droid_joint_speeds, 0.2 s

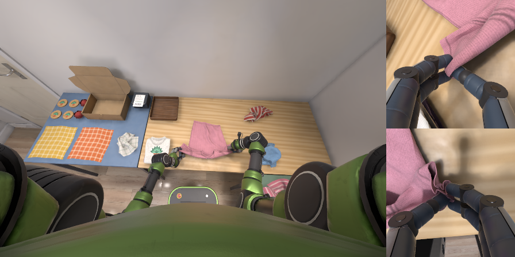R joints 22 -6 86 39 -90 68, 411 -274 64, 8 0 -100, -9 -100 0, 0, tips 0 -9 145, 12 2 147, -12 2 146. L joints -12 -18 85 29 -58 7, 413 93 38, 72 -23 -65, -68 -42 -60, 0, tips 0 6 146, 12 -6 147, -12 -5 146. Torso joints 818. Base. Head 0 63. Camera 95 0 1003, 45 0 -89, 0 -100 0

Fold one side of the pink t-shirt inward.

[0.04, -0.01, 0.01, -0.01, -0.03, -0.03, 1.00, 0.000, 0.000, 0.000, 0.000, 0.000, 0.000, 0.000, 0.000, 0.000, 0.00, 0.00, 0.00, 0.00, 0.00, 0.00, 1.00, 0.000, 0.000, 0.000, 0.000, 0.000, 0.000, 0.000, 0.000, 0.000, 0.000, 0.000, 0.000, 0.00, 0.00, 0.00]
